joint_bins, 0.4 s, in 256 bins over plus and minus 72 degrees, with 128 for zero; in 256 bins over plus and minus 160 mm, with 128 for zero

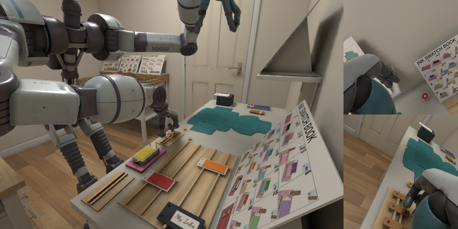R joints 94 29 -100 115 64 -43 6, 498 139 36, -1 1 -100, 9 100 1, 28, tips 24 25 134, 24 92 135, 9 54 93. L joints 103 53 -46 118 68 -105 51, 660 240 496, 0 0 -100, -100 0 0, 119, tips 22 14 152, 30 -130 154, 6 -130 154. Torso joints 483. Base. Camera 906 -455 412, -51 78 -36, 84 54 -2

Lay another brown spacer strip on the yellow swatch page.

127 128 128 127 127 129 127 47 128 130 128 129 123 128 128 128 128 128 128 128 128 128 128 128 255 128 128 128 128 128 128 128 128 128 128 128 128 128
